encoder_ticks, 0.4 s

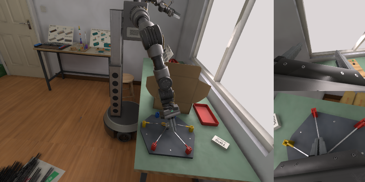R joints 54 79 -122 77 -7 -27 -27, 310 -791 817, 28 -52 -80, -88 -47 0, 3. L joints -10 113 24 144 -35 -34 -54, 507 349 1338, 93 -17 -34, -25 -95 -21, 110. Torso joints 852. Base. Camera 67 -1347 1395, 3 85 -52, 100 1 7
2663,2952,663,2921,1971,1742,1737,3,1934,3336,2326,3684,1645,1666,1434,110,852,0,0,2048

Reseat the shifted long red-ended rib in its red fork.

2668,2958,669,2932,1967,1721,1739,0,1934,3336,2326,3685,1645,1666,1434,110,852,0,0,2048
